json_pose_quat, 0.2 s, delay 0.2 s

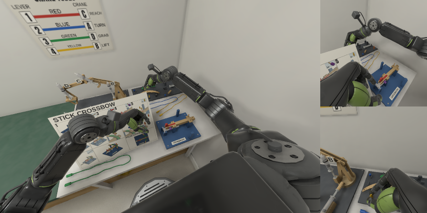R 648 -173 170, 8 60 -79, 99 -16 -2, 0, tips 16 35 124, 16 54 126, 6 44 65, -10 42 57, -22 41 52. L 335 -80 224, -35 -58 -74, -86 51 1, 14, tips 15 -26 125, 15 -67 125, 7 -44 74, -10 -40 66, -22 -39 59. Base. Head -24 49. Camera 97 -35 624, 60 -27 -75, -41 -91 0
{"right": {"position": [0.648, -0.173, 0.170], "rotation": [0.214, -0.724, -0.610, -0.239], "gripper": 0.000, "thumb": [0.016, 0.035, 0.124], "index": [0.016, 0.054, 0.126], "middle": [0.006, 0.044, 0.065], "ring": [-0.010, 0.042, 0.057], "little": [-0.022, 0.041, 0.052]}, "left": {"position": [0.335, -0.080, 0.224], "rotation": [0.316, 0.461, -0.811, 0.175], "gripper": 0.014, "thumb": [0.015, -0.026, 0.125], "index": [0.015, -0.067, 0.125], "middle": [0.007, -0.044, 0.074], "ring": [-0.010, -0.040, 0.066], "little": [-0.022, -0.039, 0.059]}, "base": [0.000, 0.000, 0.000], "head": [-0.421, 0.850]}

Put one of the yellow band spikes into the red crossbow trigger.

{"right": {"position": [0.648, -0.172, 0.170], "thumb": [0.017, 0.044, 0.122], "index": [0.018, 0.044, 0.123], "ring": [-0.011, 0.042, 0.057], "little": [-0.021, 0.041, 0.052]}, "left": {"position": [0.336, -0.079, 0.224], "rotation": [0.317, 0.461, -0.810, 0.175], "index": [0.015, -0.068, 0.125], "middle": [0.006, -0.044, 0.074], "ring": [-0.010, -0.040, 0.065], "little": [-0.021, -0.039, 0.059]}, "base": [-0.054, 0.030, -0.214]}
